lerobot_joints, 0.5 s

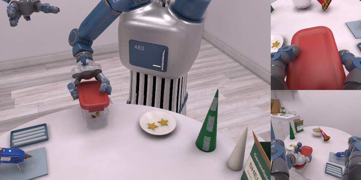R joints 42 38 6 97 66 78 -54, 505 -277 350, 46 89 -7, 89 -46 1, 115, tips 0 -72 116, 15 70 117, -15 70 117. L joints -22 90 21 77 71 -88 51, 531 -70 112, 65 55 -53, 62 -78 -5, 79, tips 0 52 116, 15 -39 117, -15 -61 116. Torso joints 233. Camera 1118 373 623, -74 -34 -58, -42 91 0
{"right_j1.pos": 42.5, "right_j2.pos": 37.8, "right_j3.pos": 6.1, "right_j4.pos": 96.5, "right_j5.pos": 65.8, "right_j6.pos": 78.3, "right_j7.pos": -53.6, "right_grip.pos": 100, "right_thumb_x.pos": 0.0, "right_thumb_y.pos": -71.6, "right_thumb_z.pos": 115.8, "right_index_x.pos": 15.2, "right_index_y.pos": 70.4, "right_index_z.pos": 117.4, "right_middle_x.pos": -15.3, "right_middle_y.pos": 70.4, "right_middle_z.pos": 117.4, "left_j1.pos": -22.3, "left_j2.pos": 89.5, "left_j3.pos": 21.3, "left_j4.pos": 77.3, "left_j5.pos": 70.6, "left_j6.pos": -87.6, "left_j7.pos": 51.1, "left_grip.pos": 69, "left_thumb_x.pos": 0.0, "left_thumb_y.pos": 52.1, "left_thumb_z.pos": 115.5, "left_index_x.pos": 15.1, "left_index_y.pos": -38.6, "left_index_z.pos": 116.8, "left_middle_x.pos": -15.5, "left_middle_y.pos": -60.9, "left_middle_z.pos": 116.3, "t1.pos": 233.4}

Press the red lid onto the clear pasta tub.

{"right_j1.pos": 42.5, "right_j2.pos": 37.8, "right_j3.pos": 6.1, "right_j4.pos": 96.6, "right_j5.pos": 65.8, "right_j6.pos": 78.3, "right_j7.pos": -53.6, "right_grip.pos": 100, "right_thumb_x.pos": 0.0, "right_thumb_y.pos": -71.6, "right_thumb_z.pos": 115.8, "right_index_x.pos": 15.2, "right_index_y.pos": 70.4, "right_index_z.pos": 117.4, "right_middle_x.pos": -15.3, "right_middle_y.pos": 70.4, "right_middle_z.pos": 117.4, "left_j1.pos": -20.8, "left_j2.pos": 91.8, "left_j3.pos": 20.9, "left_j4.pos": 76.1, "left_j5.pos": 69.5, "left_j6.pos": -84.9, "left_j7.pos": 52.9, "left_grip.pos": 57, "left_thumb_x.pos": 0.0, "left_thumb_y.pos": 40.7, "left_thumb_z.pos": 115.4, "left_index_x.pos": 15.1, "left_index_y.pos": -41.3, "left_index_z.pos": 117.3, "left_middle_x.pos": -13.5, "left_middle_y.pos": -40.8, "left_middle_z.pos": 117.3, "t1.pos": 233.3}
